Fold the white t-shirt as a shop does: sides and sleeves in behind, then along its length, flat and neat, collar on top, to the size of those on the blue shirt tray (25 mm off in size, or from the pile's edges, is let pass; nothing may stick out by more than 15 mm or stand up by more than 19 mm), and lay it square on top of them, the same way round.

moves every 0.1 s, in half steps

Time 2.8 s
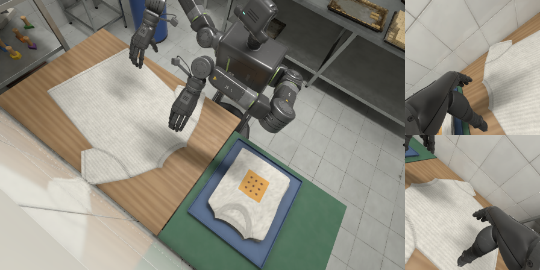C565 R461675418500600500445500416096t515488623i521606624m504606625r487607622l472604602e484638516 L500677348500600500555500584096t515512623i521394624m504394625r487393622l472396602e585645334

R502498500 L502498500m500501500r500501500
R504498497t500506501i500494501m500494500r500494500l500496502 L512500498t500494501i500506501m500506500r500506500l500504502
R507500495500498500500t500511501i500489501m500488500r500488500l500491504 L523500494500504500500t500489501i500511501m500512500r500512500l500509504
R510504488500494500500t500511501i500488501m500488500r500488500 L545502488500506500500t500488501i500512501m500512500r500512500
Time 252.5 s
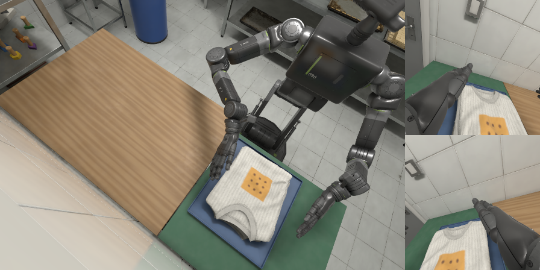C565 R557688298548554431419497441029t555604574i527643597m504653602r482644598l460623586e541676423 L610688265417553517522503597028t556396574i526360601m505347602r482355598l460377585e711702321

R483514473479512473500 L485514472515488528500
R483516473479512473500 L485518472515490530500
R483518473481510475500t499500500 L485518472515490530500
R483522473481510475500 L483520475517490527500
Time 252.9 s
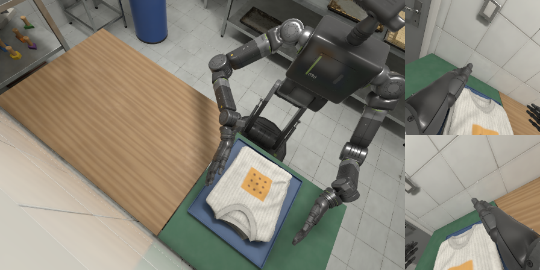C565 R554691292551535421415504447030t558603574i527643597m504653602r482644598l460623586e546684421 L606691259407534516515497599028t556396574i526359601m505347602r482355598l460377585e707706325

R483522473481510475500 L483520475517490527500
R483522475481510475500 L485520474515490528500
R486518476482510477500t499501500 L486522478515490526500
R489518482484508480500 L489518482512492520500
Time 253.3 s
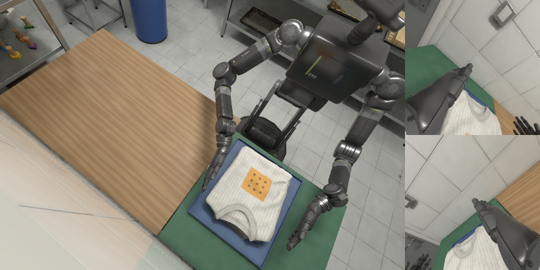C565 R550695287550516415414512451029t556604574i527643597m504653602r482644598l460623586e553692418 L602695254402516512511488599028t556396574i526359601m505347602r482355598l460377585e702708329

R493514485489506486500t501500500 L491514485509494517500
R494508489492504489500t500500501 L494508489506494513500
R497506492495504493500t501500500 L495504493505496507500i500501500
Rt499500500 Li501497496
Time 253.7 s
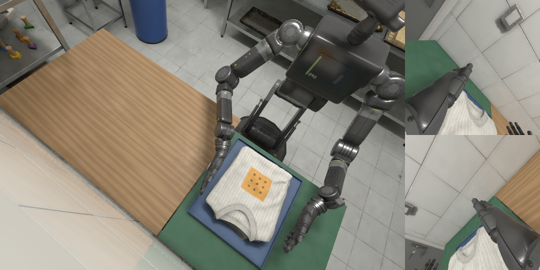C565 R549697284549509413413515453029t557604574i527643597m504653602r482644598l460623586e557696415 L601696251401508510509485598027t556396574i526361602m505347602r482355598l460377585e700709330

hold
Rt497501500
Rt500500501
Rt499500500 Li500497496
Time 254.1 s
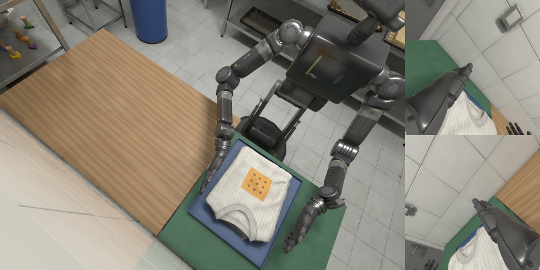C565 R549697284548509413413515453029t555604574i527643597m504653602r482644598l460623586e557696415 L601696251401508510508484598028t556396574i527359601m505347602r482355598l460377585e699709330

Rt502499500 Li500501500
R502496502t498501500 Li500497496
R502494502t500501500 L501496504
hold
